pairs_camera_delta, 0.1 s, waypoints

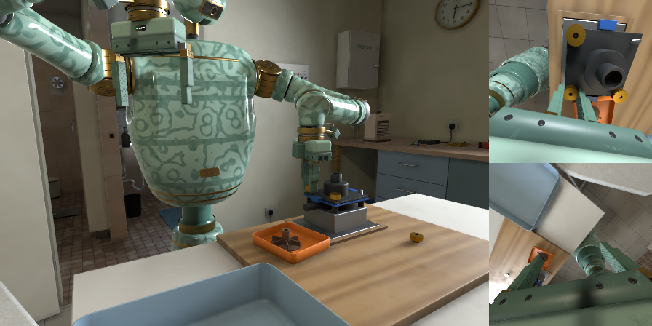R -155 -111 507, 2 99 16, -97 -2 23, 110. L 169 60 767, 2 99 16, 34 15 -93, 23. Base. Camera 309, -2 -99 -17

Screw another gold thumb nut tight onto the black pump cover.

R: position x=+0 y=+0 z=+0 rotation rx=-0.1 ry=-0.6 rz=+0.0 | L: position x=+0 y=+0 z=+0 rotation rx=-0.1 ry=-5.8 rz=-1.0 grip=-8 | base forward=+0 left=+0 turn_left=+0.0
